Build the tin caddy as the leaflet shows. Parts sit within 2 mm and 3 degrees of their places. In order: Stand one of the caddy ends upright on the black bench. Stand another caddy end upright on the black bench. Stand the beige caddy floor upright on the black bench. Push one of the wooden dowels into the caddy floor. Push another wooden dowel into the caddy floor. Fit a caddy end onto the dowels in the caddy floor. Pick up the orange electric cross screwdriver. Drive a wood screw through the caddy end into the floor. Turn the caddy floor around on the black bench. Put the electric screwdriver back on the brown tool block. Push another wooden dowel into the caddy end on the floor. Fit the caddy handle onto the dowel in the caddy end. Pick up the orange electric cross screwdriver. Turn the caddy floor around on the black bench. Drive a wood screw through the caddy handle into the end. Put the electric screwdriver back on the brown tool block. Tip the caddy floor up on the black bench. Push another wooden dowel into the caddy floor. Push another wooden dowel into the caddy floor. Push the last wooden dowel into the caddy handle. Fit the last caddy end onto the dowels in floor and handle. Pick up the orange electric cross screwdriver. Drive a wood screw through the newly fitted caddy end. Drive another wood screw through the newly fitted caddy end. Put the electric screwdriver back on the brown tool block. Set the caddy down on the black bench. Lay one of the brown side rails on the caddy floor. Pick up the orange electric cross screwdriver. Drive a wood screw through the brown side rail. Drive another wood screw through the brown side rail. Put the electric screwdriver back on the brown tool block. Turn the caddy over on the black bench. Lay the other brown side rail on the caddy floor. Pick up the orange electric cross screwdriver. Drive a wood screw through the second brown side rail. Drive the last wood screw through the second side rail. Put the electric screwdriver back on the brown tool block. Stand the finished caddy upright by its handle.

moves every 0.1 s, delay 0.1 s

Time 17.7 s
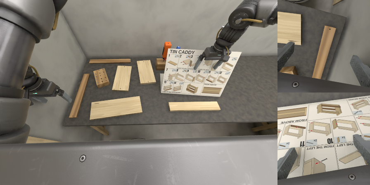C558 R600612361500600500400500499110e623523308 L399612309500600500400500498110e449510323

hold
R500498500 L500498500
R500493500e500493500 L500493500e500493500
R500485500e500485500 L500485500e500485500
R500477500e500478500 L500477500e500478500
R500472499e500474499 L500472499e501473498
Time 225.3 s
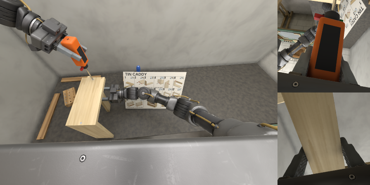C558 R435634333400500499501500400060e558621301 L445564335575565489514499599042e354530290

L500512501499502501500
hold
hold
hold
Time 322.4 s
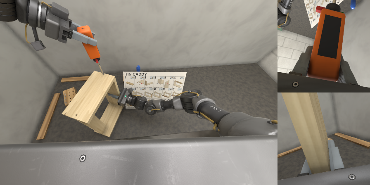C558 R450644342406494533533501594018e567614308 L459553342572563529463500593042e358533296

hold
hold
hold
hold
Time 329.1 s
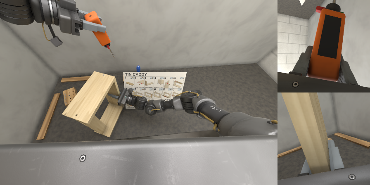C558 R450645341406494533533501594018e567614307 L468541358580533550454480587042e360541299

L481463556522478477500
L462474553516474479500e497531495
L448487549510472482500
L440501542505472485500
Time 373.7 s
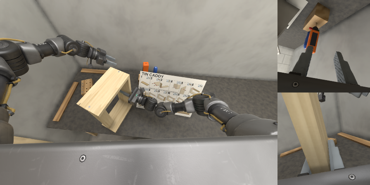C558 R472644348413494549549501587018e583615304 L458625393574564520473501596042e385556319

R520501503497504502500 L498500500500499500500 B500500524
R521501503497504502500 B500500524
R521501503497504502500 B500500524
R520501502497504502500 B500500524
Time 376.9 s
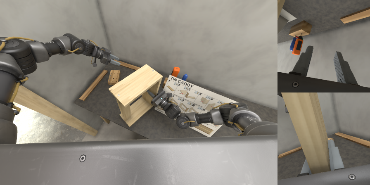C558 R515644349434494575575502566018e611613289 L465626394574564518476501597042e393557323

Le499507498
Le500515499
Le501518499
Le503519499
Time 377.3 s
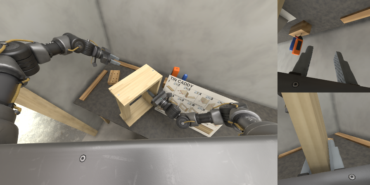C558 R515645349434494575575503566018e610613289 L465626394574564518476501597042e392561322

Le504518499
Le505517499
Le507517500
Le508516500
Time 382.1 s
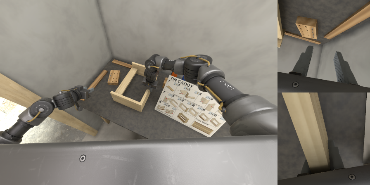C558 R522676364504600504590499457018e562580329 L414645350512564575401500516042e360608249

R499496500502500504500
hold
hold
hold
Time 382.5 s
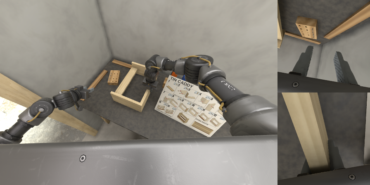C558 R521676364503600504590499457018e563580329 L414645350512564575401500516042e360608249

R498496500502500503500
R497497500 L500499498
R496497501
L500499498
hold
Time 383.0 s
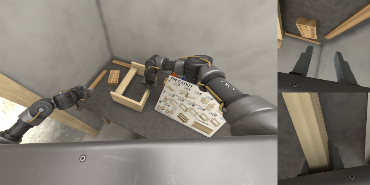C558 R521676364503600505590499457018e562580329 L414645350512564575401500516042e360608249

hold
L500499499
R499497500
R499499500502500504500
R499502500
R499504500
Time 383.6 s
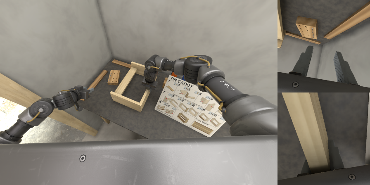C558 R521677364502600505590500457018e563580328 L414645350512564575401500516042e360608249

R499505500
R498504500
R498502500
hold
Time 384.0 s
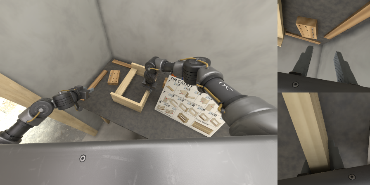C558 R521680364502600505590500457018e561582328 L414645350512564575401500516042e360608249

hold
hold
hold
hold
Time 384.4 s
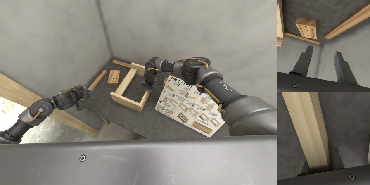C558 R521680364502600505590500457018e561582328 L414645350512564576401500516042e360608250

hold
R500499500
R500501500501500500524
hold
R500501500
hold
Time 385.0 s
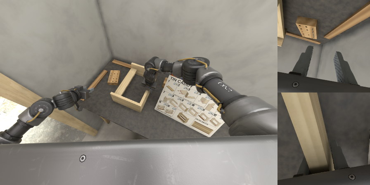C558 R520680365502600505590500457041e561582328 L414645350512564576401500516042e360608250

hold
hold
hold
hold
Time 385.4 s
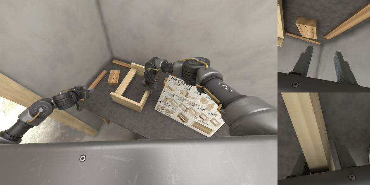C558 R520680364502600506590500457042e561582328 L414645350512564576401500516042e360608250

hold
hold
R502500500
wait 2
R500500500
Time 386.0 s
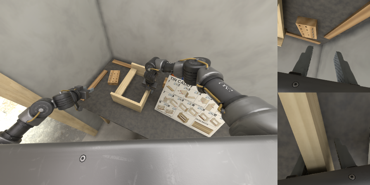C558 R521680365502600506590500457042e562582328 L414645350512564576401500516042e360608250

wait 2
R500487499
R499472498
R499453498500500501500
R499442496501501504500e526462510
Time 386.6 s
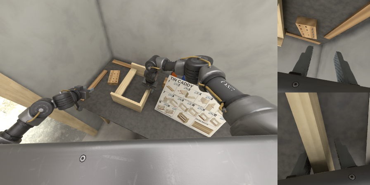C558 R521673364502600506590501457042e566576330 L414645350512564576401500516042e360608250

R499441493507502513500e551466505
R499446490512504522500
R500450487516505530500
R500449487518505535500
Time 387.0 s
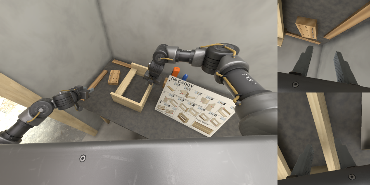C558 R520650361483597518586524455042e592567328 L414645350512564576401500516042e360608250

R499449485519505536500
R499448485519505536500
R499446485519506537500
R502447486519506536500
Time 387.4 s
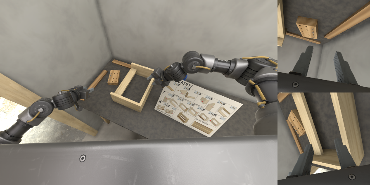C558 R519630355444570544560571463042e622577307 L414645350512564576401500516042e360608250

R504455489517505530500
R505466492513504522500e522520462
R503481497507502513500e511511479
R500493499503501505500e504505492
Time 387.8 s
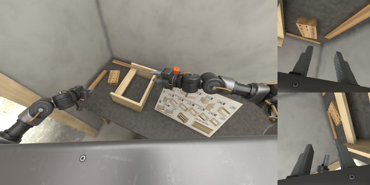C558 R520614351428537559529593477042e632585292 L414645350512564576401500516042e359608250

hold
hold
R501500500
hold
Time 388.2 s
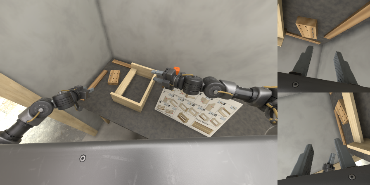C558 R520613351427534559527594478042e633586291 L414645350512564576401500516042e360608250

hold
B500500493
B500500480
R501500500 B500500464
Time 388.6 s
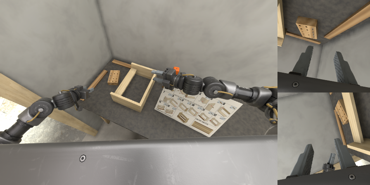C558 R520613351427534560527594478042e634586290 L414645350512564576401500516042e360608251

R503500500 L502499500 B500500451
L503499501 B500500441
B500500435
B500500430
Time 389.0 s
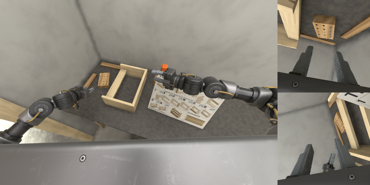C558 R521613351427534560527594478042e634585287 L415645351512564576401500516042e361608254

B500500428
B500500430
B500500435
B500500441
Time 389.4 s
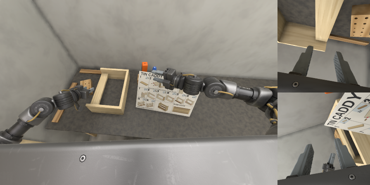C558 R521613351427534560527594478042e634585287 L415645351512564576401500516042e361608253

B500500452
B500500464
L499500499 B500500478
R498500500 L498500499
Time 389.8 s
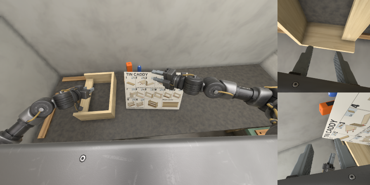C558 R521613351427534560526594478042e633585290 L414645351512564576401500516042e360608251

hold
hold
hold
hold
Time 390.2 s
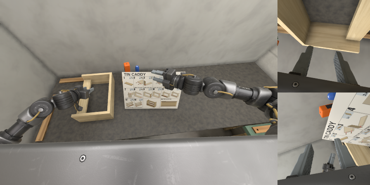C558 R521613351427534560527594478042e633586291 L414645350512564576401500516042e360608250

hold
Le495493503
L500500500e488482509
Le483475513
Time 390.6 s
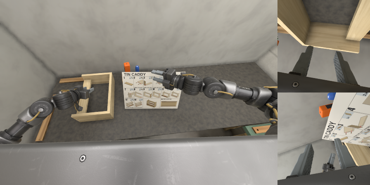C558 R520613351427534560527594478042e632586291 L414645350512564576401500516042e358605251

Le484473515
Le486474515
Le488475515
Le490477514
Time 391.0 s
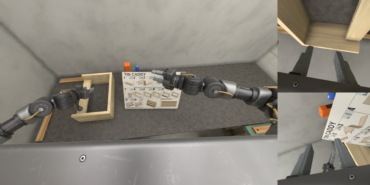C558 R520613351427534560527594478042e633586291 L414645350512564576401500516042e352595257

Le492478514
Le493479514
Le494480514
Le495481514
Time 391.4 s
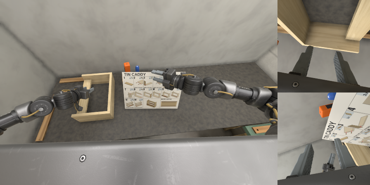C558 R520613351427534560527594478042e633586291 L414645350512564576401500516042e349587263

Le496482513
Le497483513
Le498482514
Le499485512
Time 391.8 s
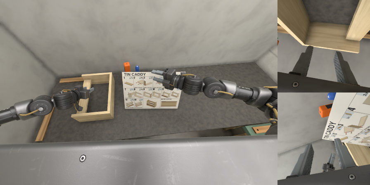C558 R520613351427534560527594478042e633586291 L414645350512564576401500516042e348579269

hold
hold
hold
L489505497497499500540
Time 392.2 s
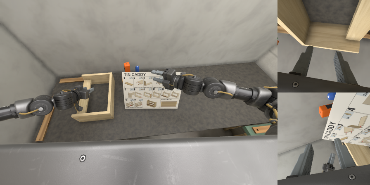C558 R520613351427534560527594478042e632586291 L414645350512564576401500516042e348578270

L476510493493498500540
L459517488488497500540
L448522484484496500540
L440525482482495501540
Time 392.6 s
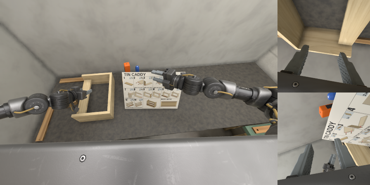C558 R520613351427534560527594478042e632586291 L400651347509575566401502512079e345572266

L440525481481495501531
L440525481481495501500e495486495
L440525481482495500500e498491499
L440524482482495500500e500495503
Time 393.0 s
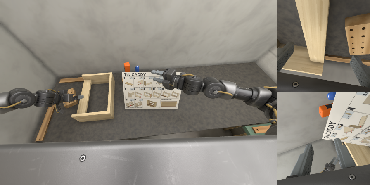C558 R520613351427534560527594478042e633586291 L379660340505587548400503506110e343566263

L440524481481495501500e502499508
L441524481481495501500
L442524481482495501500
L441523481482495501500
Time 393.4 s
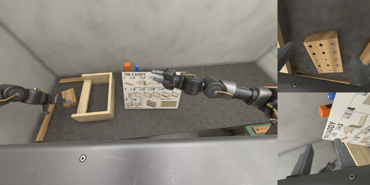C558 R520613351427534560527594478042e633586291 L355670333502597525400503498110e344567267

L443522482482495501500
L452518485485496501500
L467513490490497501500
L482507494495499501500
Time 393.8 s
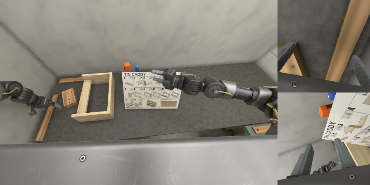C558 R521613351427534560527594478042e633586291 L334678327501600503400501492110e350573278

hold
L499500499499500501500
hold
L500500501
